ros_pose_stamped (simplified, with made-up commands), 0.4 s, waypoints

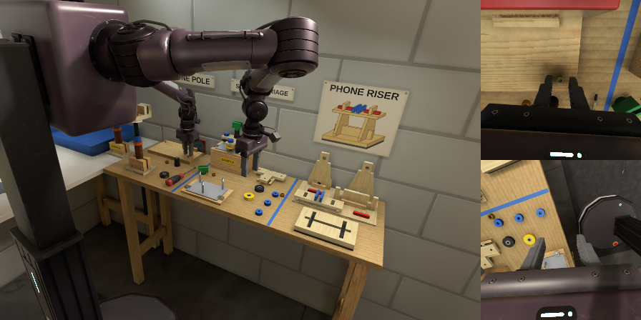R 402 -300 211, 0 0 -100, -100 5 0, 50. L 602 201 48, 0 0 -100, 9 -100 0, 25. Base. Camera -292 -740 649, 74 51 -44, 59 -81 5
right_pose: {position: {x: 0.4015, y: -0.2996, z: 0.2110}, orientation: {x: 0.690, y: -0.724, z: 0.001, w: 0.001}}
right_gripper: {position: 0.0496}
left_pose: {position: {x: 0.6022, y: 0.2013, z: 0.0478}, orientation: {x: 0.999, y: 0.046, z: 0.000, w: 0.001}}
left_gripper: {position: 0.0251}
base: {forward: 0.0000, left: 0.0000, turn_left: 0.000}

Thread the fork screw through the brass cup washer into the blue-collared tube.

right_pose: {position: {x: 0.4016, y: -0.2998, z: 0.2110}, orientation: {x: 0.690, y: -0.724, z: 0.001, w: 0.001}}
left_pose: {position: {x: 0.6004, y: 0.2024, z: 0.0451}, orientation: {x: 0.999, y: 0.046, z: 0.000, w: 0.001}}
base: {forward: -0.0001, left: 0.0000, turn_left: 0.000}
